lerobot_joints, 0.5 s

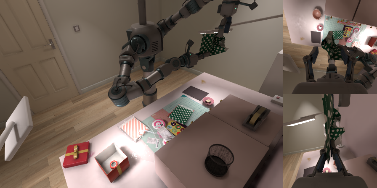R joints 34 66 -34 138 -133 16 -150, 446 -124 489, 62 78 3, 78 -62 0, 2. L joints 126 -11 -101 38 -54 107 36, 504 -86 593, 0 0 -100, -26 -97 0, 69. Torso joints 439. Base. Camera 529 -957 817, -44 67 -60, 87 49 -9
{"right_j1.pos": 34.1, "right_j2.pos": 66.4, "right_j3.pos": -33.7, "right_j4.pos": 138.3, "right_j5.pos": -133.1, "right_j6.pos": 16.1, "right_j7.pos": -149.8, "right_grip.pos": 2, "left_j1.pos": 126.3, "left_j2.pos": -11.2, "left_j3.pos": -100.9, "left_j4.pos": 38.2, "left_j5.pos": -54.0, "left_j6.pos": 106.5, "left_j7.pos": 36.5, "left_grip.pos": 72, "t1.pos": 438.8, "forward.pos": 0.0, "left.pos": 0.0, "turn_left.pos": 0.0}

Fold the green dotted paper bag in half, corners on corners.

{"right_j1.pos": 37.8, "right_j2.pos": 66.9, "right_j3.pos": -34.1, "right_j4.pos": 138.5, "right_j5.pos": -130.5, "right_j6.pos": 17.7, "right_j7.pos": -149.4, "right_grip.pos": 6, "left_j1.pos": 126.3, "left_j2.pos": -11.3, "left_j3.pos": -100.9, "left_j4.pos": 38.0, "left_j5.pos": -53.9, "left_j6.pos": 106.6, "left_j7.pos": 36.6, "left_grip.pos": 57, "t1.pos": 438.8, "forward.pos": 0.0, "left.pos": 0.1, "turn_left.pos": 0.0}
